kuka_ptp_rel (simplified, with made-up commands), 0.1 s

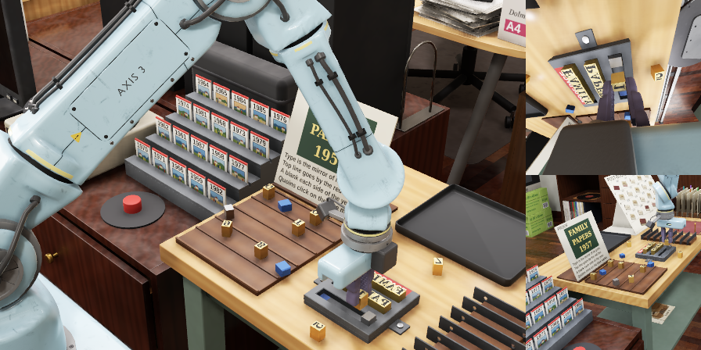R joints 14 45 -14 111 16 31 37, 502 -200 52, 1 0 -100, -100 0 -1, 16. Torso joints 503. Base. Camera -194 -706 769, 60 61 -53, 71 -70 -1

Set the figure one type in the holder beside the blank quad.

PTP_REL {A1 0.05, A2 0.10, A3 0.07, A4 0.01, A5 0.09, A6 -0.15, A7 -0.01}
GRIP(10.2)
